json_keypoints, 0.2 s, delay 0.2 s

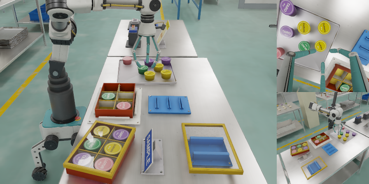R 506 -438 93, -1 0 -100, -27 -96 0, 56, tips 0 -34 200, 30 17 199, -29 17 199. Base. Camera 318 -1563 598, 11 86 -50, 99 -13 -1
{"arm": {"points": [506.4, -438.0, 213.5, 515.6, -402.0, 93.3, 495.5, -474.8, 93.6], "thumb": [0.0, -34.3, 199.7], "index": [29.7, 17.2, 199.3], "middle": [-29.4, 17.0, 199.2]}, "base": [0.0, 0.0, 0.000]}

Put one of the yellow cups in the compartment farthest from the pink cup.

{"arm": {"points": [523.9, -421.6, 196.8, 534.8, -384.9, 77.0, 513.4, -457.7, 76.7], "thumb": [0.0, -33.7, 199.0], "index": [29.8, 17.3, 199.3], "middle": [-29.3, 16.9, 199.2]}, "base": [0.0, -0.2, 0.000]}
